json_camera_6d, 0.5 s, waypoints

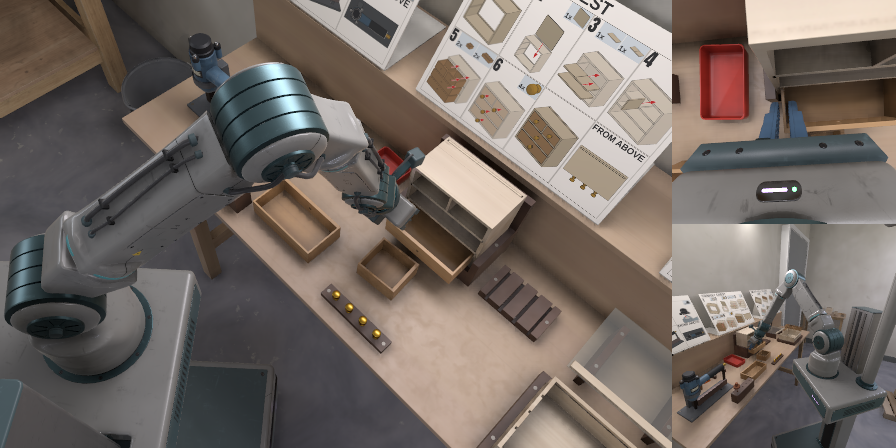R 119 -29 1116, 33 15 93, 69 63 -35, 12. Base. Camera 1030, 4 -51 -86
{"arm": {"position": [0.119, -0.029, 1.116], "rotation": [0.642, -0.760, -0.099, 0.694, 0.631, -0.347], "gripper": 0.012}, "base": [0.000, 0.000, 0.000]}

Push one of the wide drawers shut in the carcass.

{"arm": {"position": [0.118, -0.035, 1.094], "rotation": [0.641, -0.761, -0.099, 0.694, 0.630, -0.349], "gripper": 0.012}, "base": [0.000, 0.000, 0.000]}
